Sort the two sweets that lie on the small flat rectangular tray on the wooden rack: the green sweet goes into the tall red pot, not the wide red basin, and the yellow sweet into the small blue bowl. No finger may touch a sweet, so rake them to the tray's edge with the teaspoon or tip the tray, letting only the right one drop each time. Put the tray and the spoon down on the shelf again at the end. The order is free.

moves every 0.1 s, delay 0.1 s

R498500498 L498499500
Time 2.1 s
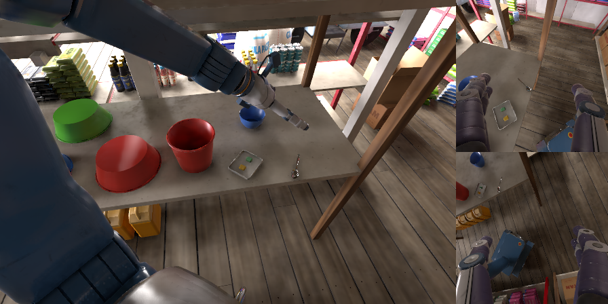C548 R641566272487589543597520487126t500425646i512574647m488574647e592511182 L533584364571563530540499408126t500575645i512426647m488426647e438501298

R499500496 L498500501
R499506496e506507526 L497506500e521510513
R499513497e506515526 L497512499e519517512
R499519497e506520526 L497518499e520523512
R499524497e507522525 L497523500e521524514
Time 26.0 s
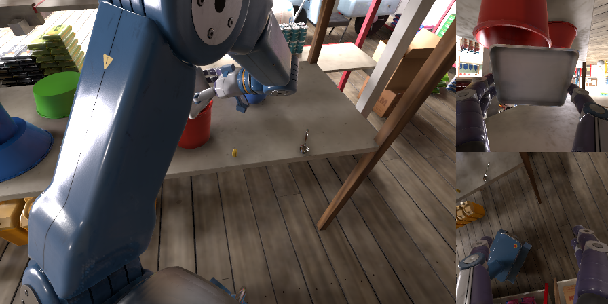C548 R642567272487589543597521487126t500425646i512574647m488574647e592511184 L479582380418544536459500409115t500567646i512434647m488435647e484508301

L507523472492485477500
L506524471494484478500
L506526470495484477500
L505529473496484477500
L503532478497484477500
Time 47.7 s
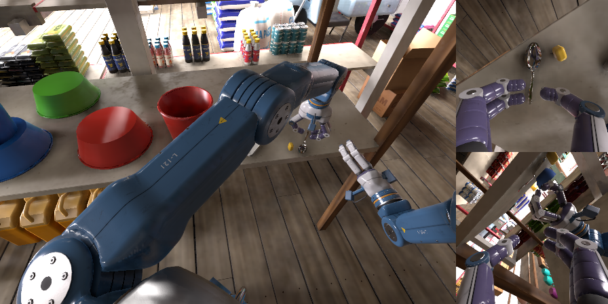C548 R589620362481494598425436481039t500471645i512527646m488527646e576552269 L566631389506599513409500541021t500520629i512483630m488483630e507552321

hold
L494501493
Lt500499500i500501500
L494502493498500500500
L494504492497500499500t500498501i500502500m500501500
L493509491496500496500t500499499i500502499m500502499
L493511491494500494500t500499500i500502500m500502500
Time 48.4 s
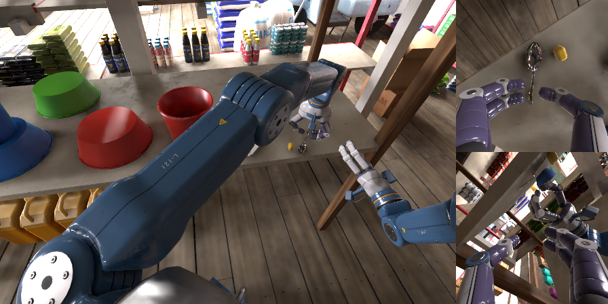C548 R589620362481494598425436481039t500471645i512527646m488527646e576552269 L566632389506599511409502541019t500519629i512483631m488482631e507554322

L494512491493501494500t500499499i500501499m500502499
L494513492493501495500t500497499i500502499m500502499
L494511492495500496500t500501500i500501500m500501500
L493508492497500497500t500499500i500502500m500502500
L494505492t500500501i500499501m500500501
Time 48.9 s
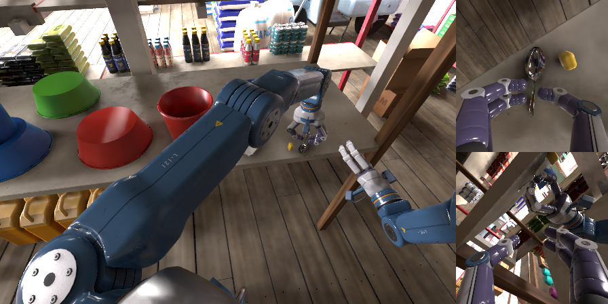C548 R589620361481494598425436481039t500471645i512527646m488527646e576552269 L566638389516599500410514541014t500516628i512485630m488485630e504558325

L494505491
L495503492
L495501492m500499500
hold
hold
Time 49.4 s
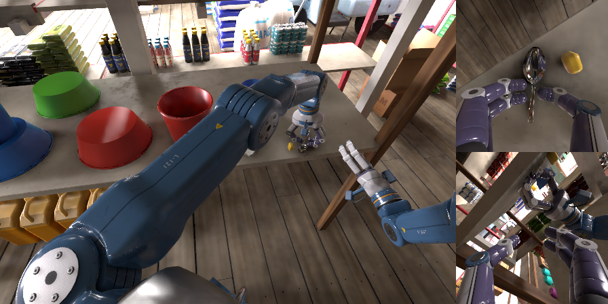C548 R589620362481494598425436481039t500471645i512527646m488527646e576552269 L566641389517599499410516541014t500516629i512485631m488485631e504561326

L494500492t500498501i500503500m500503500
Lt500496501i500505500m500505500
Lt500496501i500505500m500505500
Lt500496501i500505500m500505500
Li500505500m500505500
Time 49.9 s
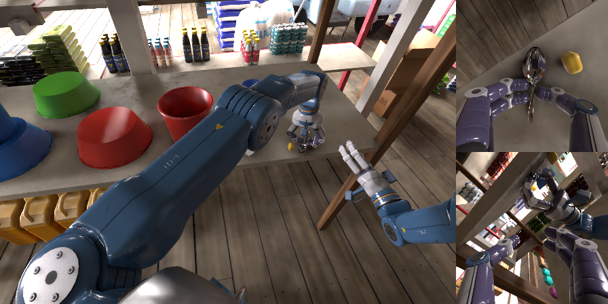C548 R589620362481494598425436481039t500471645i512527646m488527646e576552269 L566641389517599499410516541006t500512629i512489631m488489631e505561326

Lt500497501i500505500m500505500
Lt500502500i500503499m500500499
Lt500500499i500501499m500501499
Lt500498498i500502498m500503498
hold
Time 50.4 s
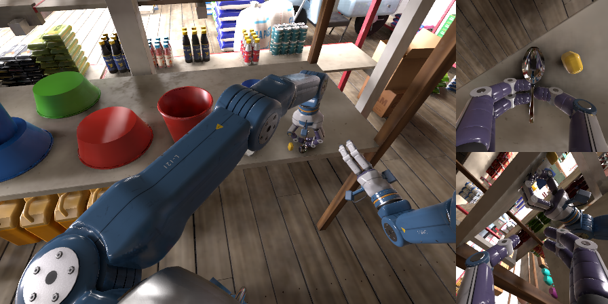C548 R589620362481494598425436481039t500471645i512527646m488527646e576552269 L566641389517599499410516541003t500511629i512492631m488491631e504561326

hold
L493497491
L493495491
L494492492
L493491491
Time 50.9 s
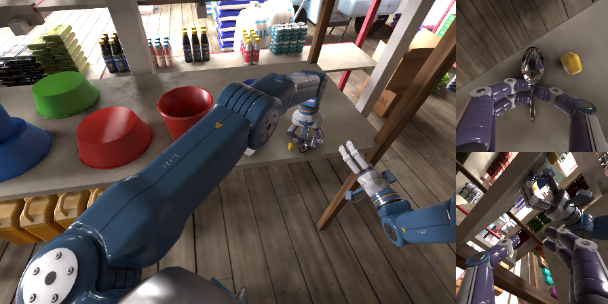C548 R589620362481494598425436481039t500471645i512527646m488527646e576552269 L566640389517599499410516541002t500511629i512492631m488492631e504560326

L493490491
L494490491
L493492491
L493493491
L493495491
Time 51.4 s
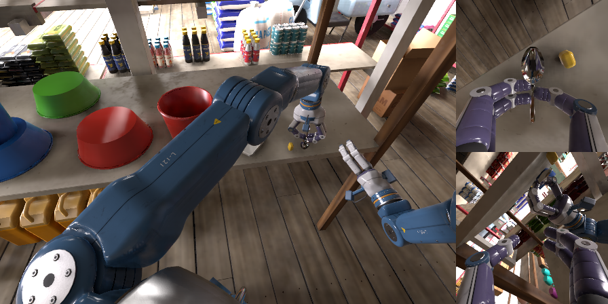C548 R589620362481494598425436481039t500471645i512527646m488527646e576552269 L566635389517598499410516541002t500511629i512492630m488492631e504556325

L493497491
hold
hold
hold
L493499491
L494496492
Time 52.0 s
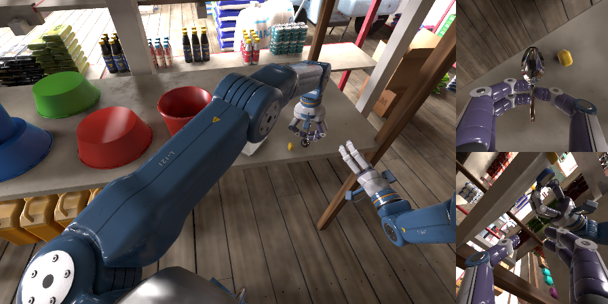C548 R589620362481494598425436481039t500471645i512527646m488527646e576552269 L566634389517599499410516541002t500511629i512492630m488492631e504555325

L494493492501500500500
L494490492502499499500
L496484494502497498500
L498482495501494497500
L501481496500488495500
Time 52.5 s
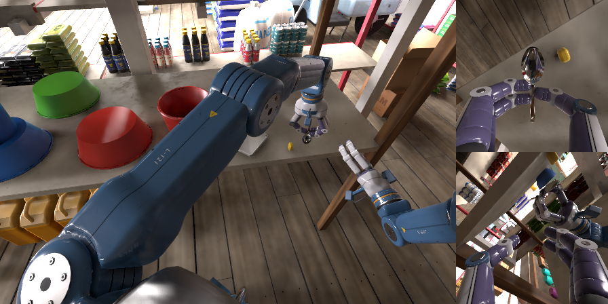C548 R589620362481494598425436481039t500471645i512527646m488527646e576552269 L567627389520598503409517538002t500511629i512492630m488492631e503549324

L504481496499482494500
L507484495498478493500
L508489495496477492500
L508491496495476492500
L508492497494477492500
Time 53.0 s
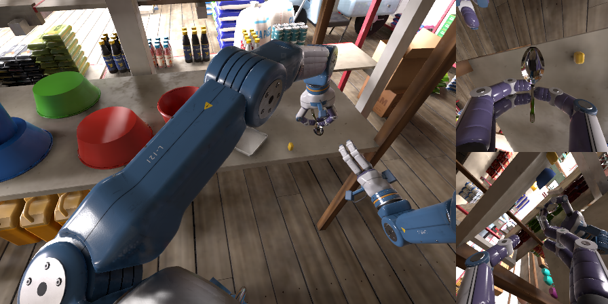C548 R589620362481494598425436481039t500471645i512527646m488527646e576552269 L572619390529595508404529504002t500511629i512492630m488492631e502543321

L508493496493477492500
L508494496493478492500
L508494495493478492500
L508495495492478492500
L508495495491478492500
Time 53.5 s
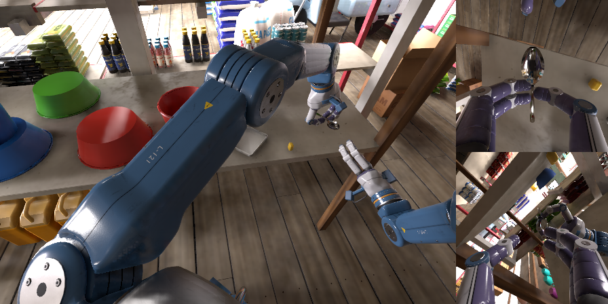C548 R589620362481494598425436481039t500471645i512527646m488527646e576552269 L578616390538592510417539460002t500511629i512492630m488492631e503542321

L508496496491478492500
L507496495491479492500
L507496495490479492500
R498498500 L507496495490479492500
R498499502 L507497495489479492500
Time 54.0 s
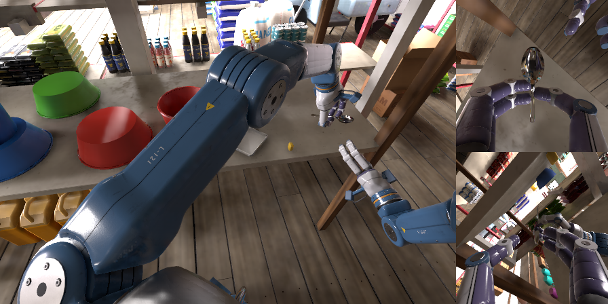C548 R589620362481494598425436481039t500471645i512527646m488527646e576552269 L584615390545588511443539428002t500511629i512492630m488492631e503543320

R497500504501501500500t500504500i500498500m500498500 L507497495489479492500
R497500505t500499500i500501500m500501500 L506497495489480492500
R496500507502501500500t500505499i500497499m500497499 L506497495488480492500
R496501510502502501500t500499500i500501500m500501500 L506497495487480492500
R496502511502502501500t500505499i500497500m500497500 L506497495487480492500
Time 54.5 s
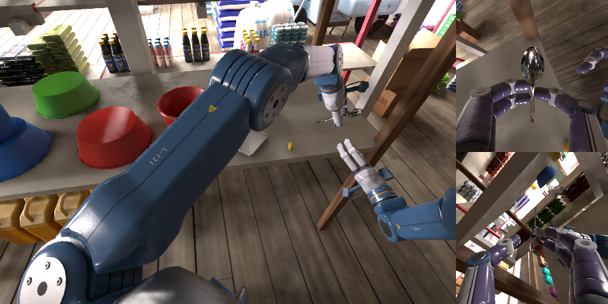C548 R588621365483491598425437481035t500473645i512526646m488526646e574555271 L590613390553584512485524404002t500511629i512492630m488492631e504545321

R496501511t500500501i500499501m500499501 L505497495488481493500
R495501510502501500500t500505499i500496500m500496500 L504497494489483493500
R496500510502502501500t500499500i500501500m500501500 L502497494490486494500
R496500509502502501500t500504499i500497499m500497499 L501498494492489495500
R496500507t500498501i500500501m500500501 L500498495494491496500
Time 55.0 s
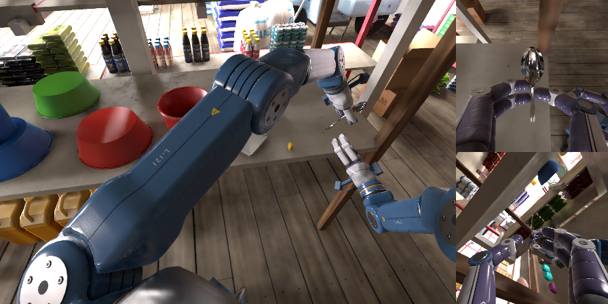C548 R587622372486488598425436481031t500476645i512524646m488524646e572560273 L594612390559580512517503402002t500511629i512492630m488492631e505546321

R497500504i500500501m500500501 L498498494496494497500
R498499501t500498501 L497498494498496498500
R498499499501500500500
L497499494
hold
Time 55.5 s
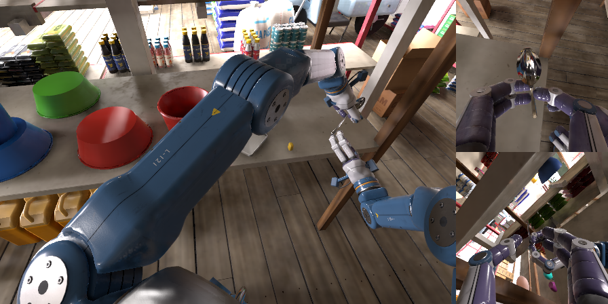C548 R586623374486487598425437481032t500475645i512524647m488524647e572562273 L595612390560579513526497403001t500510629i512493630m488492631e505546320

hold
Lt500498500m500503499
hold
L496498494
L496497495499500500500t500498499i500502499m500503498
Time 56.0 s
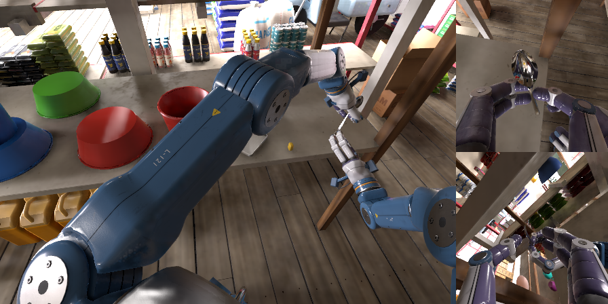C548 R586623374486487598425437481032t500475645i512524647m488524647e572562273 L595612390560579513526497403000t500510629i512493630m488492631e505546320

hold
R498498499 Li500502500
hold
hold
R499498499499499498500
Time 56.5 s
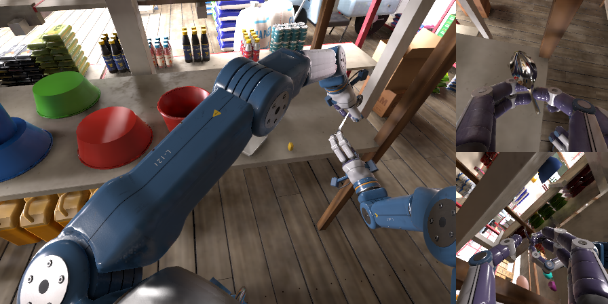C548 R586623374486487598425437481032t500475645i512524647m488524647e572562273 L595612391560579513526496404000t500510629i512494630m488492630e505547321

R501498501499497496500t500501500i500499500m500499500
R503497503498495493500
R504496504497493491500
R504495505497492489500i500499500m500499500
R503496505497492489500
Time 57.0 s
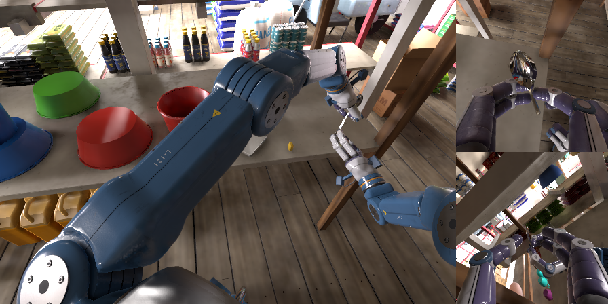C548 R588622376477492597420445477030t500476645i512523647m488523647e576562271 L595612391560579513526496404000t500510629i512494630m488492630e505547321

R501497505498494492500t500504499i500496499m500496499
R499497506499497495500t500504500i500496500m500496500
R496498507t500503499i500497499m500497499
R494497507t500502500i500498500m500498500 L495500493
R495497504500499500500t500503499i500497499m500497499
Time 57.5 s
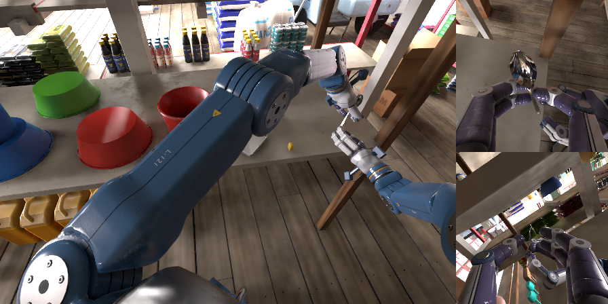C548 R589622380470497595416453472023t500479645i512520647m488520647e578565271 L595611391560579513526496404000t500510629i512494630m488492630e505547321

R496498501t500499500i500501500m500501500
R497499499t500503499i500497499m500497499
Rt500498501i500501501m500501501
Rt500503499i500497499m500497499
Rt500502501i500497501m500497501
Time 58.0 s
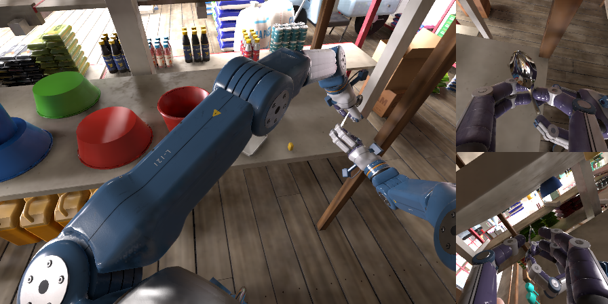C548 R588621383469498595416453472020t500481645i512518646m488518646e577566271 L595612391560579513526496404000t500510629i512494630m488492630e505547321

Rt500503501i500496500m500496500
Rt500502501i500497501m500497501
Rt500504500i500495500m500495500
Rt500505500i500495500m500495500
Ri500495500m500495500
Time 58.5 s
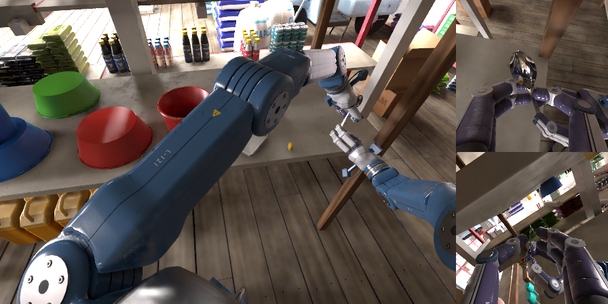C548 R588622383469498595416453472011t500485645i512513647m488513647e577566271 L595612391560579513526496404000t500510629i512494630m488492630e505547321

Rt500504500i500495500m500495500
Rt500505500i500495500m500495500
Rt500505500i500495500m500495500
Rt500503499i500498499m500498499
Rt500506496i500494496m500496497
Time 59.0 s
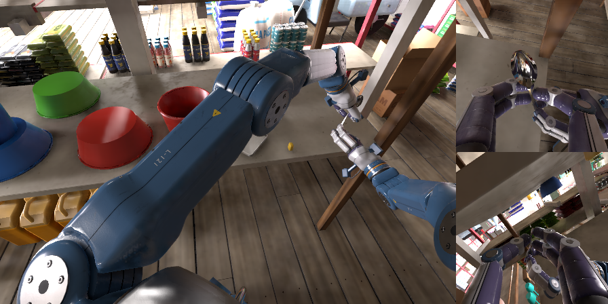C548 R588622383469498595416453472001t500490646i512508648m488506647e577566271 L595612391560579513526496404000t500509629i512494630m488492630e505547321

Rt500511494i500490495m500493496
Rt500511494i500490495 L496499494
Rt500511495m500493497
hold
Lm500503499
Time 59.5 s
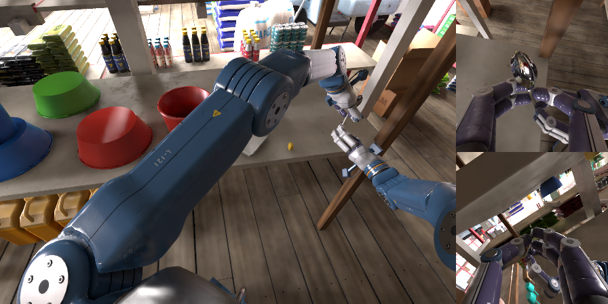C548 R588621383469497595416453472000t500491644i512507646m488506646e577566271 L595612391560579513526496404000t500509629i512495630m488493630e505547321

Ri500490496
Lt500498499
hold
Lt500500502i500498502m500501501
Lt500513512i500485511m500486512
Lt500536520i500462520m500465520
Lt500553516i500447516m500447516
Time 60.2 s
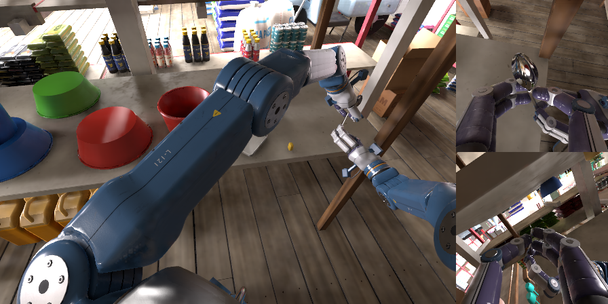C548 R588622383469498595416453472000t500491644i512507646m488506646e577566271 L595612391560579513526496404011t500515636i512487637m488487637e505547321

Lt500552506i500449506m500449506
R497497497500500500500 Lt500534498i500465497m500465497
Li500481496m500481496
Lt500506497
Lt500502499
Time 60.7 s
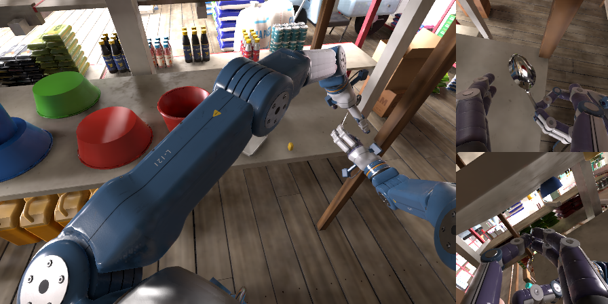C548 R588621383470498595416453472000t500491644i512507646m488506646e577566271 L595612391560579513526496404126t500573647i512430648m488430648e505547321

L494498493
L492494493t500501500
L488488494501500500500
L483484495
L475479495501502501500
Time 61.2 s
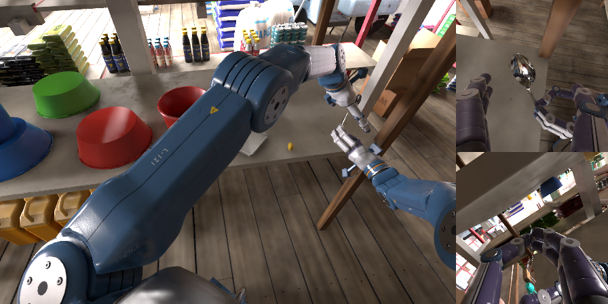C548 R588621383470498595416453472000t500491644i512507646m488506646e577566271 L593608391560579514526497404126t500575646i512426647m488426647e503541319

L466477495502504503500
L458479495503506507500
L450486494505509511500
L448496493505513514500
L447503494505516516500
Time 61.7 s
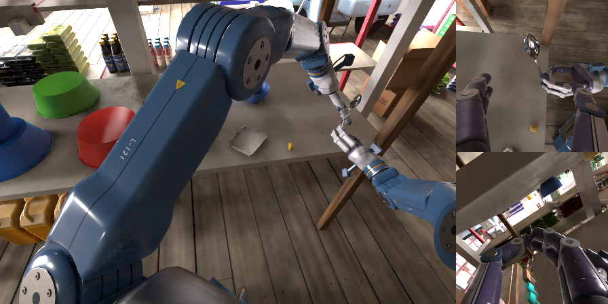C548 R588621383469498595416453472000t500491644i512507646m488506646e577566271 L573600389552584513516505401126t500575646i512426647m488426647e492525316

L446510496505518518500
L447515497505518519500
L448518499504519519500
L449520500503519519500
L449523501502520520500
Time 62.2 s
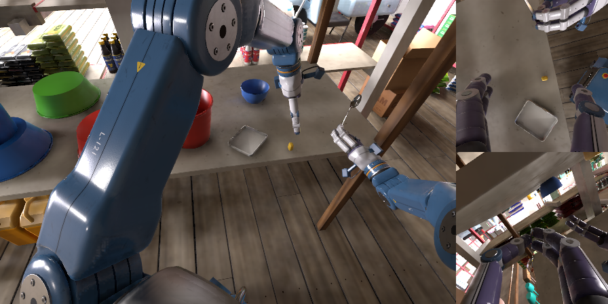C548 R588621383470498595416453472000t500491644i512507646m488506646e577566271 L545607389527596507479513403126t500575646i512426647m488426647e483521319

L450524503502519520500
L455526503501517517500
L461529503500515515500
L469529503499512511500
L479526501499508507500
